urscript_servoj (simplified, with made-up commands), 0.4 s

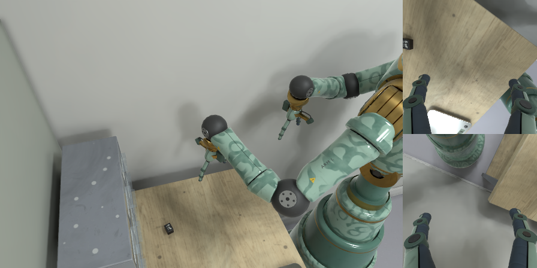R joints 47 1 -68 103 -135 114 172, 280 86 185, 0 0 -100, 0 100 0, 83, tips 0 -50 96, 0 49 97. L joints 14 48 0 96 49 -105 94, 342 372 164, 0 0 -100, 0 -100 0, 83, tips 0 50 96, 0 -49 97. Torso joints 458. Camera -61 791 893, 52 -48 -71, -68 -74 0
right: servoj([0.8121, 0.0140, -1.1812, 1.7926, -2.3561, 1.9904, 3.0062])
right: rq_move(0)
right: set_thumb([0.000, -0.050, 0.096])
right: set_index([0.000, 0.049, 0.097])
left: servoj([0.2382, 0.8348, 0.0060, 1.6740, 0.8527, -1.8383, 1.6469])
left: rq_move(0)
left: set_thumb([0.000, 0.050, 0.096])
left: set_index([0.000, -0.049, 0.097])
set_torso([0.458])

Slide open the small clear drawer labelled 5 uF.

right: servoj([0.8155, 0.0141, -1.1777, 1.8093, -2.3552, 1.9986, 3.0142])
left: servoj([0.2358, 0.8318, 0.0324, 1.7009, 0.8519, -1.8580, 1.6488])
set_torso([0.416])
